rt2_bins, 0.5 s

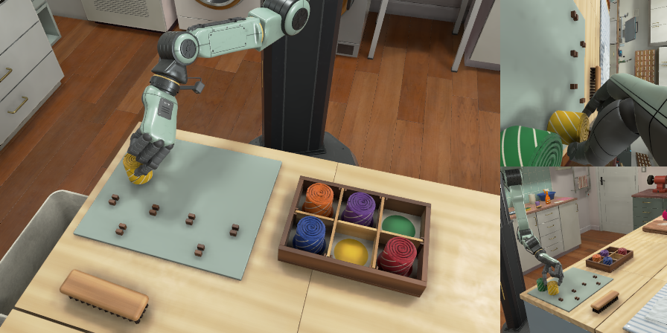R 497 -501 71, 12 -68 -72, 98 18 0, 31, tips 19 20 149, 19 89 150, 8 52 83, -14 49 73. Camera 1175 -313 801, -64 6 -76, 13 99 -3

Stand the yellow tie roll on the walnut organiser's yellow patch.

0 143 152 183 128 128 132 219 128 128 128 128 128 128 128 128 125 128 129 124
